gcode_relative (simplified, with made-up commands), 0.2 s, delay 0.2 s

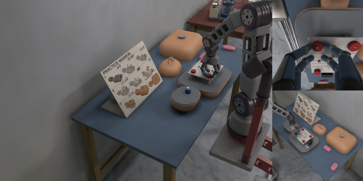R 609 -253 119, 1 -21 -98, 100 1 0, 27, tips 19 -21 147, 18 22 147, -18 17 146, -18 -18 147. Base. Camera 129 1196 1108, 47 -65 -60, -83 -55 -5

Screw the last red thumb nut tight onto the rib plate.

G91 G1 X-5.6 Y4.0 Z-0.5 A0.2 B-0.4 C-24.6 S7.8
M100 (thumb) 0.0 11.0 -6.2
M100 (index) 0.0 -15.6 -9.9
M100 (middle) 0.0 -14.7 -8.9
M100 (ring) 0.0 14.5 -8.9
